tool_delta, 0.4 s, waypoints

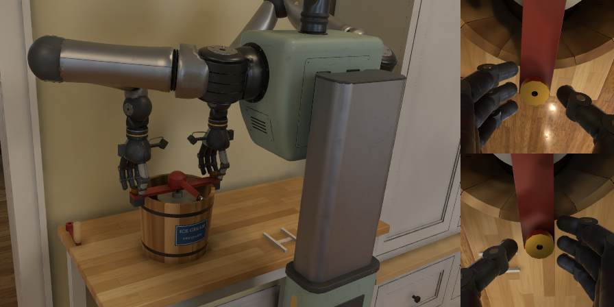R -11 575 1388, 0 100 0, -55 0 83, 40, tips 0 -30 145, 23 28 146, 0 28 147, -23 28 146. L -229 575 1244, -1 100 -1, 57 0 -82, 40, tips 0 30 145, 23 -28 147, 0 -28 147, -23 -28 147. Base. Camera 806, 2 35 94, 100 -6 0

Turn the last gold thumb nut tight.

R500501501500500500499t500500500i500500500m500500500r500500500 L502500500500500484501t500500500i500501500m500500500r500500500 B500500500
